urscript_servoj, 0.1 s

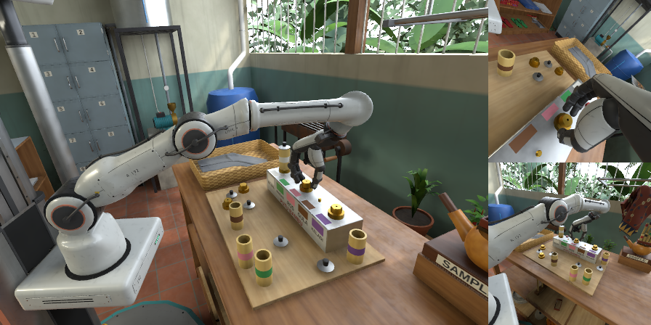R joints -9 59 34 -14 131 -162, 693 206 135, 1 0 -100, -59 80 0, 39, tips 21 36 177, 34 96 178, 9 96 178, -14 57 94, -30 56 85. Torso joints 434. Base. Camera 518 -566 568, -3 91 -42, 100 0 -7
servoj([-0.1497, 1.0253, 0.5853, -0.2501, 2.2889, -2.8314])
rq_move(182)
set_thumb([0.021, 0.036, 0.177])
set_index([0.034, 0.096, 0.178])
set_middle([0.009, 0.096, 0.178])
set_ring([-0.014, 0.057, 0.094])
set_little([-0.030, 0.056, 0.085])
set_torso([0.434])
set_base([0.000, 0.000, 0.0000])

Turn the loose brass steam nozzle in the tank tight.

servoj([-0.1508, 1.0272, 0.5829, -0.2527, 2.2935, -2.8287])
rq_move(184)
set_thumb([0.021, 0.038, 0.177])
set_index([0.034, 0.095, 0.178])
set_middle([0.009, 0.094, 0.178])
set_ring([-0.014, 0.057, 0.093])
set_base([0.000, 0.000, 0.0001])
